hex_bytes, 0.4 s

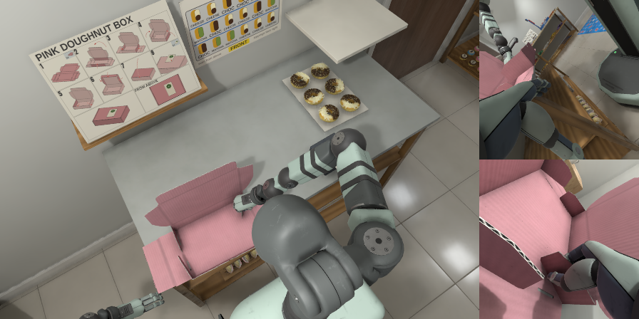R -65 1170 463, -9 98 15, -98 -7 -17, 0, tips 12 35 104, 16 45 106, 3 43 105, -11 41 101. L -405 1237 124, 15 98 9, -86 18 -48, 81, tips 13 32 89, 18 -110 90, 3 -111 91, -10 -111 88. Base. Camera 1987, -6 86 50, 100 7 0

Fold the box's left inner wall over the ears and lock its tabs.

800800800800800800FFF8008008007FF7F27F37FA7EC7F980080080080964D6688027267F1000800800800800800800800800800800800800800800800
